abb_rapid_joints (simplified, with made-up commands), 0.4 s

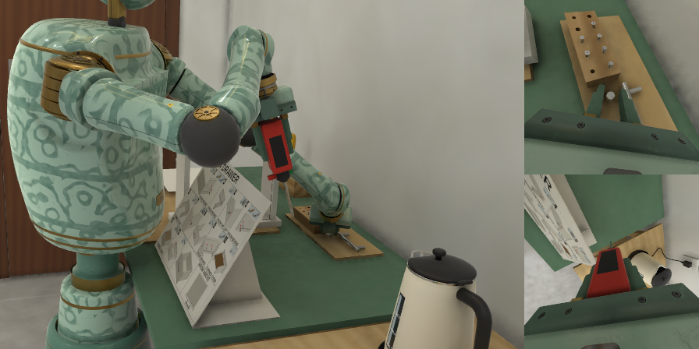R joints 85 33 -62 125 131 -139 -149, 413 -113 359, 31 6 -95, 91 28 31, 42. L joints 63 12 -88 39 68 -107 -20, 560 325 31, 4 71 -71, 100 -7 0, 26. Torso joints 394. Base. Camera 466 -1254 644, -7 96 -28, 99 9 7
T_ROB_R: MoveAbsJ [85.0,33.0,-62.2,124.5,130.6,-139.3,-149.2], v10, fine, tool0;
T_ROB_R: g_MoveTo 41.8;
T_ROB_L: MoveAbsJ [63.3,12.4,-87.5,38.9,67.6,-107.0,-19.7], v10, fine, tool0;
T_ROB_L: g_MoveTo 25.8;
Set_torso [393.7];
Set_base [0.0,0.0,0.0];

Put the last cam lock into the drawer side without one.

T_ROB_R: MoveAbsJ [85.1,33.0,-62.2,124.5,130.7,-139.3,-149.2], v10, fine, tool0;
T_ROB_R: g_MoveTo 31.9;
T_ROB_L: MoveAbsJ [63.2,12.1,-87.6,38.4,67.4,-106.6,-20.1], v10, fine, tool0;
T_ROB_L: g_MoveTo 0.0;
Set_base [0.0,-0.1,0.0];
